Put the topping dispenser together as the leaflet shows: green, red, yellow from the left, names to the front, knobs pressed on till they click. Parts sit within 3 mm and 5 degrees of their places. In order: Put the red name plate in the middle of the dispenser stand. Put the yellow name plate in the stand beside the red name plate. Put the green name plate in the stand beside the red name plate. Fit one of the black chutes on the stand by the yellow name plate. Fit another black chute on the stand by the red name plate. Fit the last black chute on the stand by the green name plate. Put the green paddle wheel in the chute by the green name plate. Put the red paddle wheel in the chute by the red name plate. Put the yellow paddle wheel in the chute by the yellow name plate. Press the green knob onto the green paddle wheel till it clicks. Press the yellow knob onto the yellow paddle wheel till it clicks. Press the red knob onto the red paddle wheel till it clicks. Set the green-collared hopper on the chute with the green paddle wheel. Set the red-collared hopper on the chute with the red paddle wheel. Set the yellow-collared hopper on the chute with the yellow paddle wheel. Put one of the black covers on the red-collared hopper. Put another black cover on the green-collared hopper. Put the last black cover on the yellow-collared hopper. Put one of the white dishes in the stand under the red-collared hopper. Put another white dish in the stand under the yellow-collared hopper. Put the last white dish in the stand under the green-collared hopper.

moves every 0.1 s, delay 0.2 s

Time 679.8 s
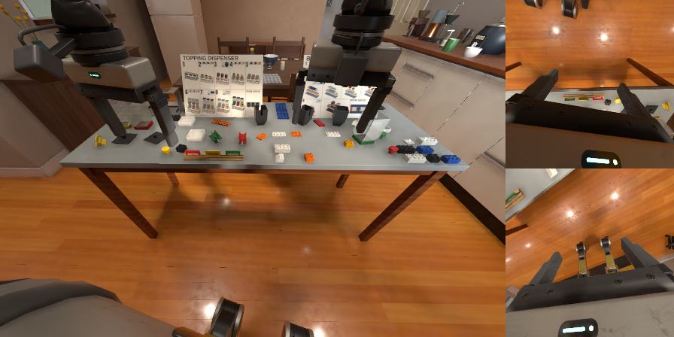C545 R536544325500600500596500472110e588501277 L449547319500600500404500528110e390491277 E516545

hold
R500498500 L500498500
R500492500e500492500 L500492500e500492500
R500485500e500484500 L500485500e500484500
R500479500e500479500 L500479500e500479500
R500474500e499477500 L500475500e501478499
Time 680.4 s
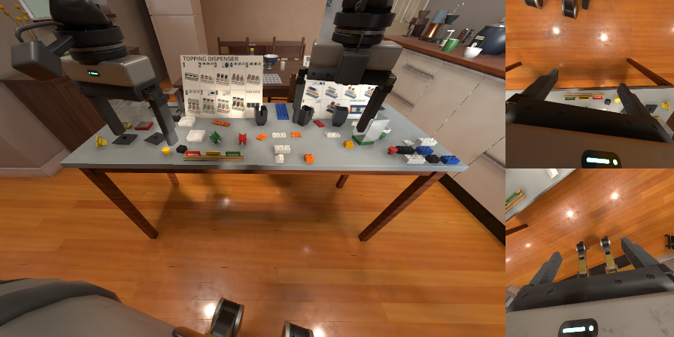C545 R536543325500600500596500472110e588501276 L449547319500600500404500528110e390491277 E516545

R500475500e499478500 L500476500e500478499
R500478500e500479500 L500478500e500479500
R500481500e500480500 L500479500e500479500
R500480500e500480500 L500479500e500479500
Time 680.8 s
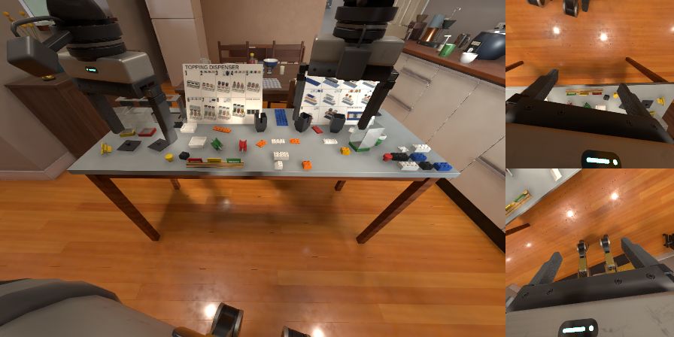C545 R536542325500600500596500472110e588501276 L449546319500600500404500528110e391492277 E516545

R500479500e500479500 L500479500e500479500
R500479500e500479500 L500480500e500479500
R500480500e500479500 L500480500e500480500
R500481500e500480500 L500481500e500481500
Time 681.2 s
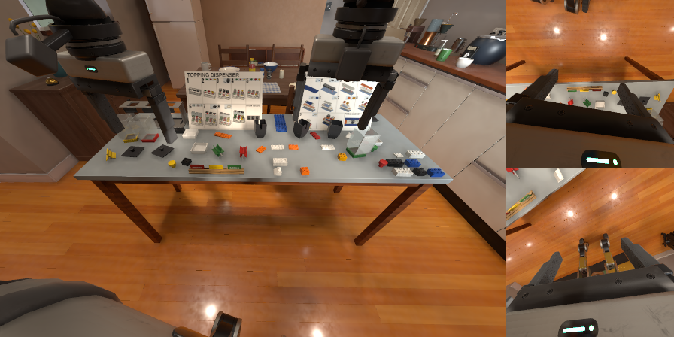C545 R536542325500600500596500472110e588500276 L449546319500600500404500528110e391491276 E516545

R500485500e501483500 L500485500e499482501
R500493500e502489501 L500493500e499488501
hold
hold
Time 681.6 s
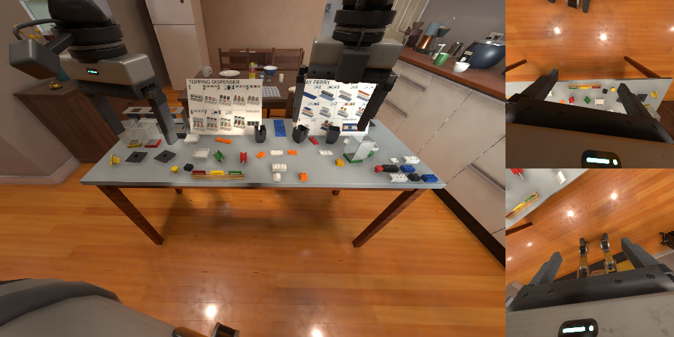C545 R536543325500600500596500472110e588501276 L449547319500600500404500528110e391492277 E516545

R500499500
hold
hold
hold
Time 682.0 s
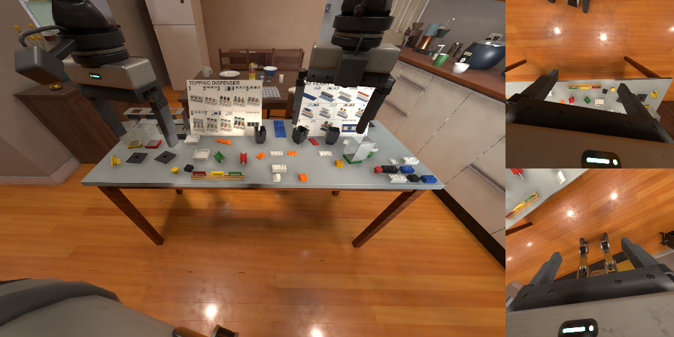C545 R536544325500600500596500472110e588501277 L449548319500600500404500528110e390491277 E516545

L500500503502500499500
L500500507504501498500
L501501511506501496500
L501501515509502495500e494505494
L501500518511503494500e494505492
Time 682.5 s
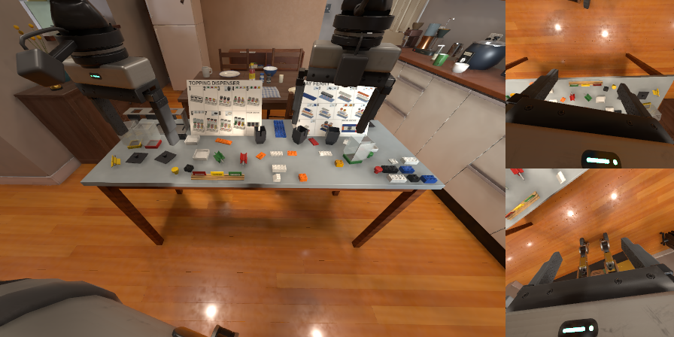C545 R536544325500600500596500472110e588501277 L449548321502600504404501528110e390492277 E516545

L502498522514503493500e492508492
L503497526516504492500e490512493
L504495529518505492500e489514493
L506491530521507491500e489517493
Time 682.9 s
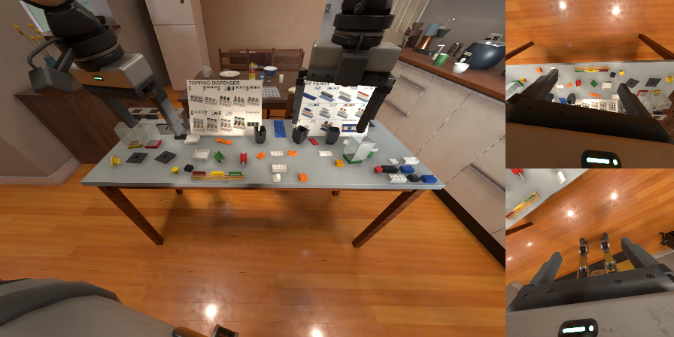C545 R536544325500600500596500472110e588501277 L450547330513597522406505533110e387495274 E516545

L508487532524508491500e488519493
L509482532526509491500e488521493
L511477531529511491500e489524494
L514470529531513491500e490526496
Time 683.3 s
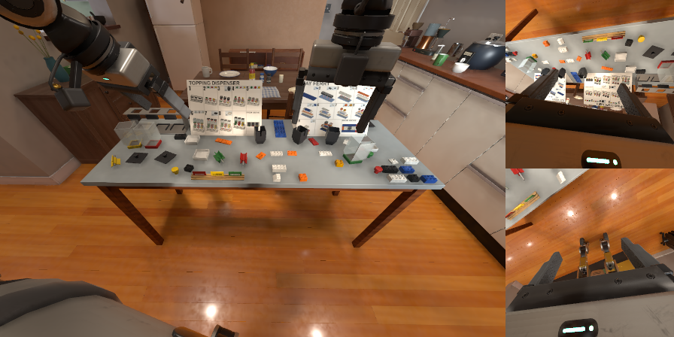C545 R536544325500600500596500472110e588501277 L452544342526585545410505543110e382502271 E516545

L516464525533514492500e491527498
L518458520536514493500e493527500
L520453513539515494500e495528502
L522450505541516496500e497527505
